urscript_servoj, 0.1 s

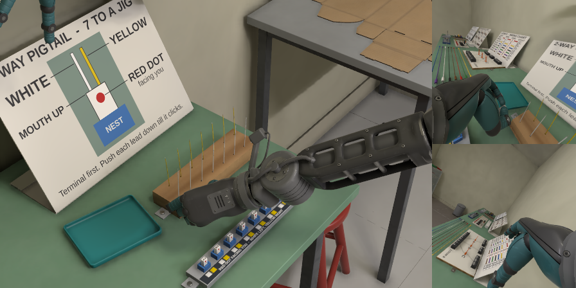R joints 8 7 -26 129 -8 -75 19, 517 -79 404, 40 8 -91, 90 16 41, 96, tips 15 -12 123, 21 106 124, 4 106 125, -13 107 122. L joints 0 48 -56 98 -39 -2 128, 346 98 77, -4 -73 -68, -100 9 -4, 0, tips 18 -35 106, 19 -55 108, 7 -45 63, -10 -43 56. Torso joints 545. Base. Camera 830 818 941, -47 -61 -64, -79 62 -1
servoj([0.1464, 0.1302, -0.4525, 2.2582, -0.1400, -1.3106, 0.3277]) # right
rq_move(0) # right
set_thumb([0.015, -0.012, 0.123]) # right
set_index([0.021, 0.106, 0.124]) # right
set_middle([0.004, 0.106, 0.125]) # right
set_ring([-0.013, 0.107, 0.122]) # right
servoj([-0.0048, 0.8295, -0.9807, 1.7127, -0.6889, -0.0348, 2.2295]) # left
rq_move(255) # left
set_thumb([0.018, -0.035, 0.106]) # left
set_index([0.019, -0.055, 0.108]) # left
set_middle([0.007, -0.045, 0.063]) # left
set_ring([-0.010, -0.043, 0.056]) # left
set_torso([0.545])
set_base([0.000, 0.000, 0.0000])

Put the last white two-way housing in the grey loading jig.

servoj([0.1459, 0.1303, -0.4534, 2.2584, -0.1422, -1.3103, 0.3282]) # right
servoj([-0.3382, 0.6862, -0.6002, 1.6819, -0.7395, 0.2092, 2.1151]) # left
set_thumb([0.018, -0.042, 0.103]) # left
set_index([0.020, -0.049, 0.105]) # left
set_base([0.000, 0.000, 0.0001])
